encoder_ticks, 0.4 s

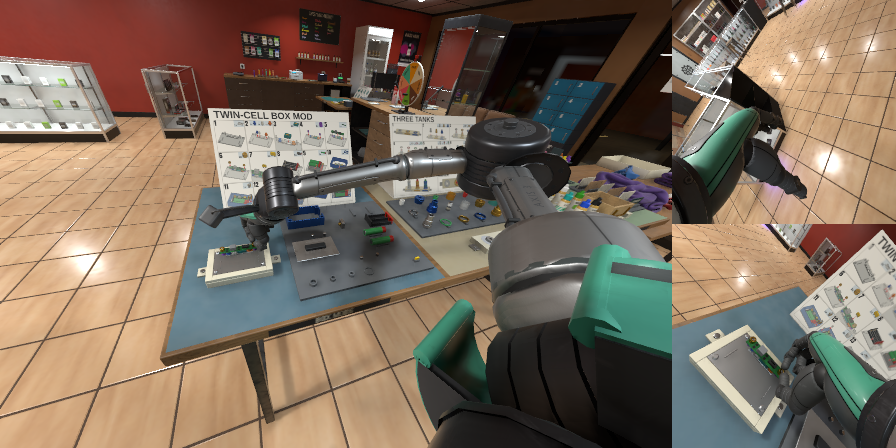R joints 121 58 -120 118 56 -58 75, 535 -195 36, 5 1 -100, 100 -4 5, 0, tips 16 36 106, 20 56 108, 6 44 72, -10 41 65, -22 40 58. L joints 109 68 -61 106 69 -112 58, 477 359 298, 0 0 -100, -85 -53 0, 96, tips 15 12 123, 21 -106 124, 4 -106 125, -13 -107 122, -28 -104 102. Torso joints 233. Base. Head -40 30. Camera 130 -59 400, 59 -56 -59, -64 -76 9
3423,2707,681,3392,2684,1383,2904,0,16,36,106,20,56,108,6,44,72,-10,41,65,-22,40,58,3290,2819,1358,3256,2830,779,2706,96,15,12,123,21,-106,124,4,-106,125,-13,-107,122,-28,-104,102,233,0,0,2048,1589,2389

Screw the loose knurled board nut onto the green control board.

3422,2707,680,3393,2682,1383,2906,4,19,33,105,19,61,108,6,44,71,-10,41,64,-22,40,59,3290,2819,1358,3256,2830,779,2706,96,15,12,123,21,-106,124,4,-106,125,-13,-107,122,-28,-104,102,233,0,0,2048,1590,2389
